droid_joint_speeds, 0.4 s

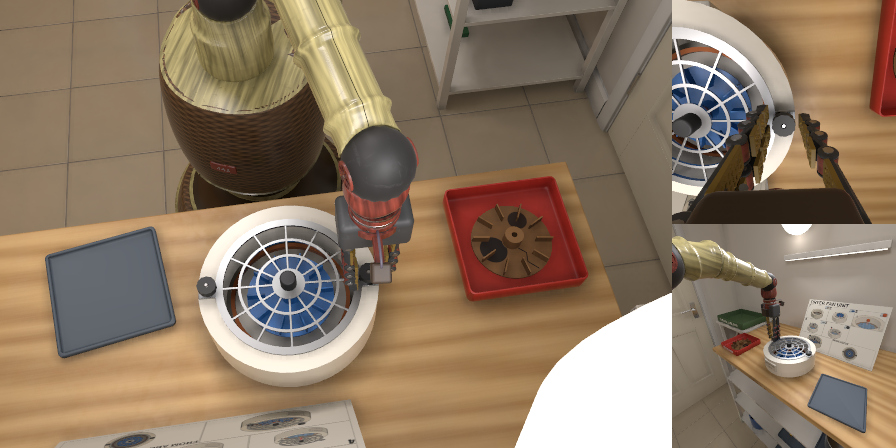R joints -38 17 18 71 0 74 -163, 536 399 116, 0 0 -100, -37 93 0, 36. Torso joints 26. Camera 942 459 1025, -45 -12 -88, -25 97 0

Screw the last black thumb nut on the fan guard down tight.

[0.00, -0.01, 0.01, 0.01, 0.00, -0.02, -0.08, 0.87, 0.000]
